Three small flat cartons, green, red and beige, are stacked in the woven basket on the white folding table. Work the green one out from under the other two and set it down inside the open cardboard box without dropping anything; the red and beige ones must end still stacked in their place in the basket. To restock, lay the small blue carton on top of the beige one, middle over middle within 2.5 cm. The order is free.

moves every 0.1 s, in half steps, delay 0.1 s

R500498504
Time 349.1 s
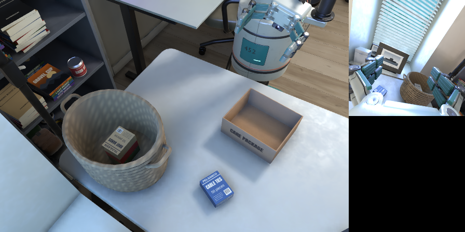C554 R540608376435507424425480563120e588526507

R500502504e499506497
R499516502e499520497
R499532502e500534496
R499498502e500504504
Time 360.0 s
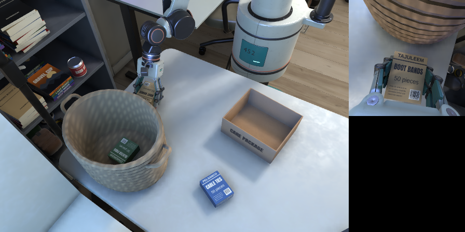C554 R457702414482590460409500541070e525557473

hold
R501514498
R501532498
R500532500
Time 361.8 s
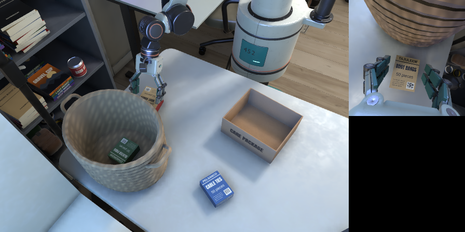C554 R457694413483590460409500541094e530553475

R499392497499502502500
R497394489
R490402470500502500500
R481412451500504500500
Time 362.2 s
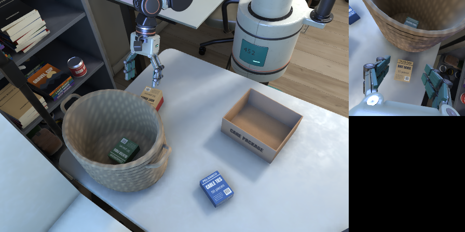C554 R457671413482590461409500541094e544541483

R473430429500506500500
R468448415500508500500
R463468407502510501500
R465482404503510499500
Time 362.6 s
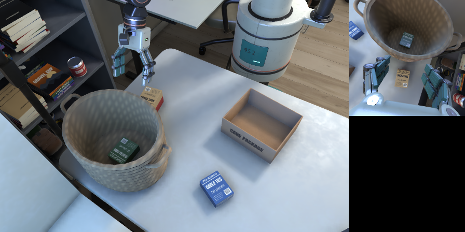C554 R451655398482591463411500545094e547541481

R465494404503508499500
R464504403500508500500
R464518405500508500500
R469536413503508499500
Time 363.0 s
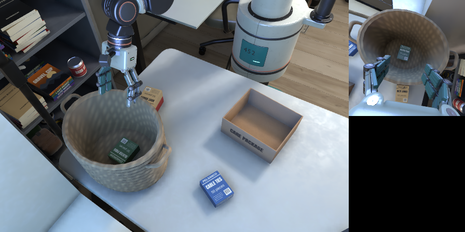C554 R443654377480592466414500551094e539549469

R474558428500508500500
R480578445500506500500
R487592471
R497598489
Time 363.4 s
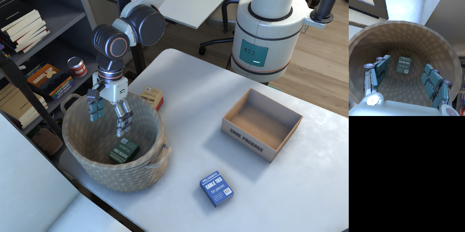C554 R436667360479593469417500556094e531564456

R501598498
R502592501
R502572501
R501548503
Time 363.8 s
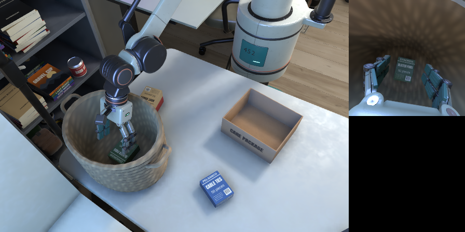C554 R436691358479593469417500556094e524576449

R502522504
R502504501
hold
R502496501
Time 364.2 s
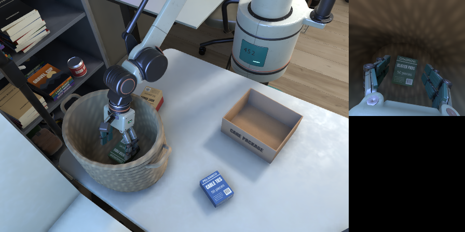C554 R436696358479593469417500556094e523578448

R502498501
R502512501
R503528499
R501536498
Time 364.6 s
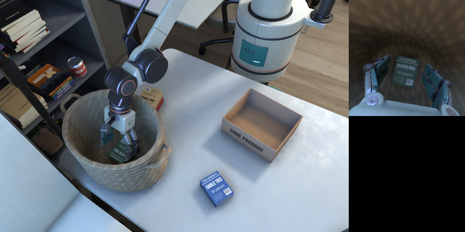C554 R436698358479593469417500556094e523579448

R500534500
R501528503500502500500
R502520504
R502508501
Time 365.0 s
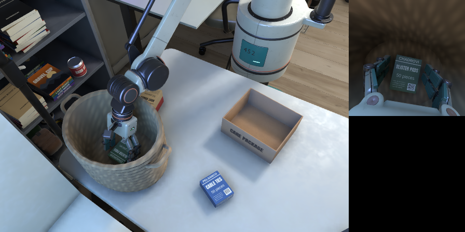C554 R436706358479593469418500557094e521584446

hold
R502496501500500500474
hold
hold
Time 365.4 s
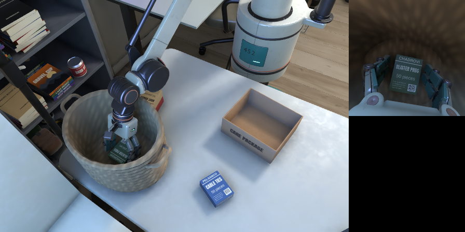C554 R436707358479593469418500557090e520585446

hold
hold
hold
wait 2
R502474501
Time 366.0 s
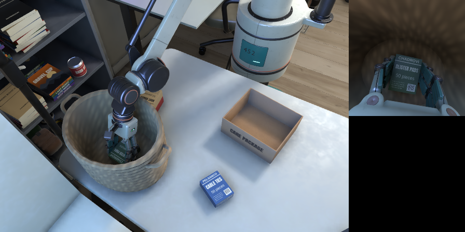C554 R436707358479593469418500557069e521585446

R502448501
R502422501
R502406501
R501396503
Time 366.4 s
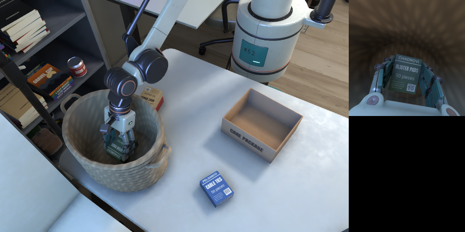C554 R436695358479593469418500557069e523579448

R502394501
R500392500499498502500
R500392500
R502394501
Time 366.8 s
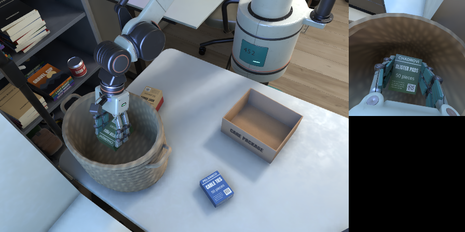C554 R436671358479593469417500556069e528568453

R506396501500498500500
R521400504500494500500
R541408509500488500500
R569432514497478501500
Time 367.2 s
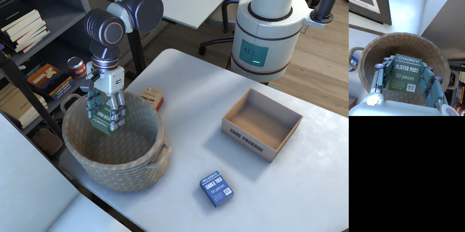C554 R439649359480593469415500553069e534559458

R591462516497470501500
R600490517500466500500
R603510519500466500500
R602520518500466500500
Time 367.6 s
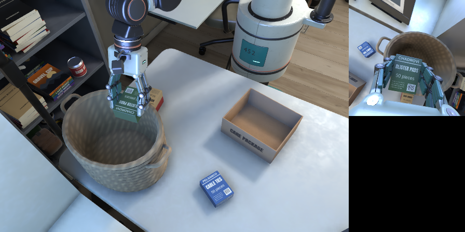C554 R461644363488593464405500530069e547546467

R601526520501466498500
R602530518501466498500
R601530520501468498500
R602528521501468498500
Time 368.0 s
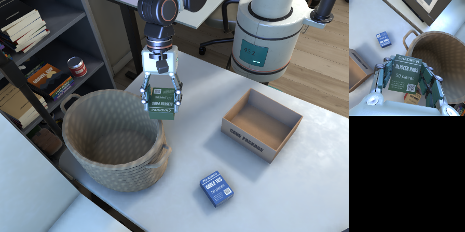C554 R483650366497593462400499505069e555541472

R602528521501466498500
R603530519501466498500
R601530520501466498500
R601530520501466498500
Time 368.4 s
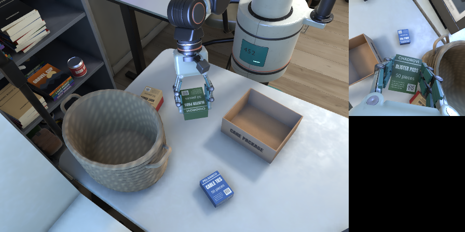C554 R506657370507593463402499480069e561538474

R600530521501466498500
R601528520500466500500
R601528520499466497500
R600530521501468498500
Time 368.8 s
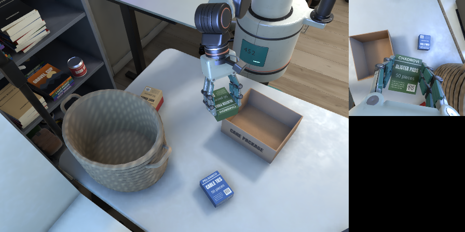C554 R525663374514593466409499459069e565536475

R598532520501468498500
R598536520501466498500
R595540521501468498500
R587548519501472498500
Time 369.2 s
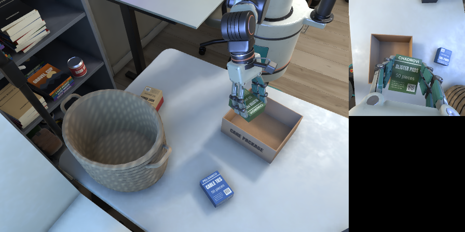C554 R549672378524593471423500436069e570537472

R575552516500474500500
R549550512500482500500
R525540509501492498500
R509522505499496497500
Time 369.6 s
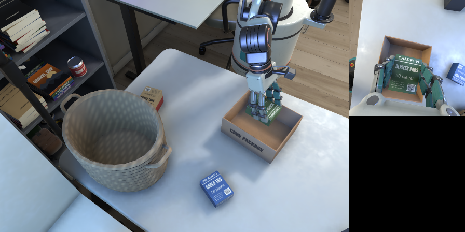C554 R561683381527593475432500426069e570540464

R501504503
hold
hold
hold
hold
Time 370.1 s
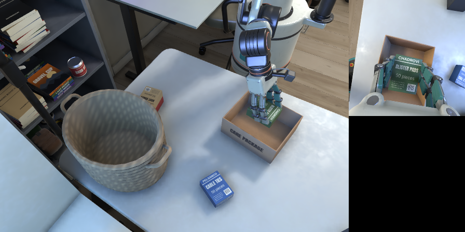C554 R561684381528593475433500426069e569541463

hold
R498498503
hold
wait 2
R499518502
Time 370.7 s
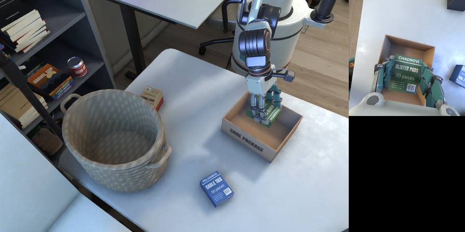C554 R561684381528593475433500426069e569541463

R499544502
R499566502
R499578502502500501500
R499570502
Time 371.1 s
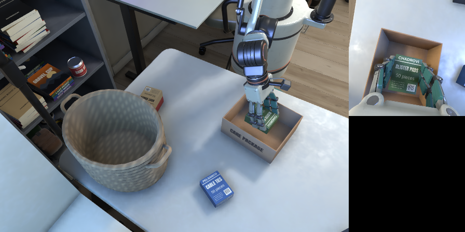C554 R561698381528593475433500426069e565549451

R500554504
R500536504
R498522503500500500525
R499510502
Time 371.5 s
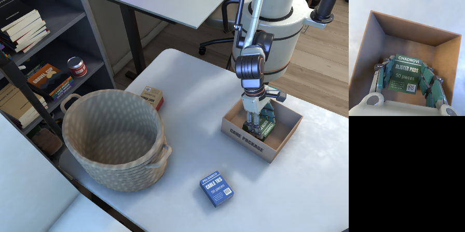C554 R561708381528593475433500426070e561557443

hold
hold
hold
hold
